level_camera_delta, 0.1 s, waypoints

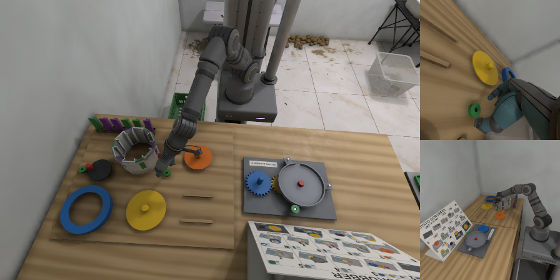R -165 727 319, -14 98 13, -67 0 -74, 28, tips 13 11 104, 13 67 105, 5 37 62. Base. Camera 1621, 0 85 53, 100 0 0

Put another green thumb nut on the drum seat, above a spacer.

R500500500500499500499t500500500i500500500m500500500
